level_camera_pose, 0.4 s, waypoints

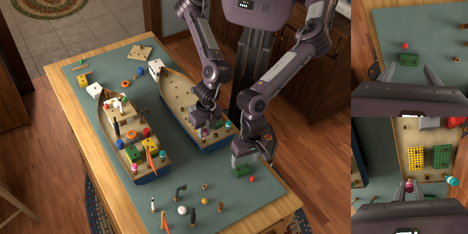R 92 1002 809, 0 100 0, 87 0 49, 19. L 235 1055 721, -1 100 0, -94 -1 -35, 72. Base. Camera 1135, -1 75 66, 100 1 0
R523750452500600500587500549019 L559764430499600500406499465072 B500500500

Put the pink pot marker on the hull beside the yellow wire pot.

R523754452500600500587500549010 L559764430499600500406499466072
